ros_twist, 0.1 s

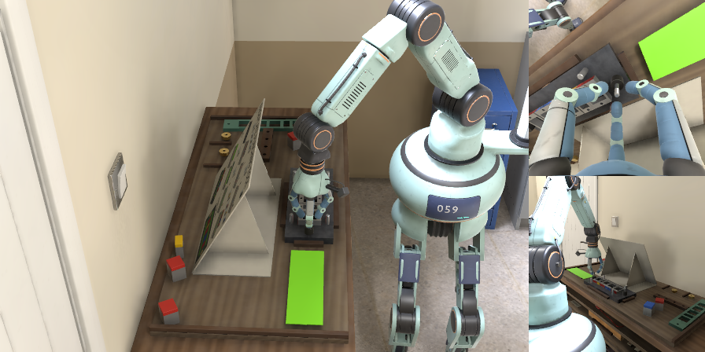R 288 -402 87, -2 -3 -100, 50 -87 2, 30, tips 0 -23 147, 20 11 147, -20 11 146. Base. Camera 1689 -372 1165, -82 -8 -56, -8 100 -3

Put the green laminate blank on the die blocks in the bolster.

twist: {linear: {x: 0.068, y: 0.003, z: 0.025}, angular: {x: 0.06, y: -0.07, z: -0.23}}
gripper: {position: 0.030}
thumb: {thumb_x: 0.000, thumb_y: 0.000, thumb_z: 0.000}
index: {index_x: 0.000, index_y: 0.000, index_z: 0.000}
middle: {middle_x: 0.000, middle_y: 0.000, middle_z: 0.000}
cmd_vel: {linear: {x: 0.000, y: 0.000}, angular: {z: 0.00}}
